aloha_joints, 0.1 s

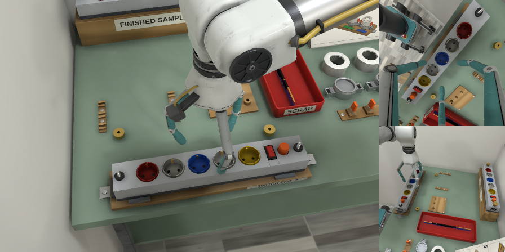R joints 124 25 -105 123 108 -75 91, 476 11 83, 0 0 -100, 100 3 0, 93, tips 0 -53 199, 45 26 199, -46 27 200. Torso joints 243. Camera 125 138 645, 58 -14 -80, -27 -96 -2
[2.161, 0.433, -1.836, 2.147, 1.882, -1.305, 1.586, 0.53, 0.000, -0.053, 0.199, 0.045, 0.026, 0.199, -0.046, 0.027, 0.200, 0.243]

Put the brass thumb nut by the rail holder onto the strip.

[2.100, 0.375, -1.768, 2.045, 1.872, -1.371, 1.100, 0.53, 0.000, -0.053, 0.199, 0.046, 0.027, 0.199, -0.045, 0.026, 0.200, 0.242]
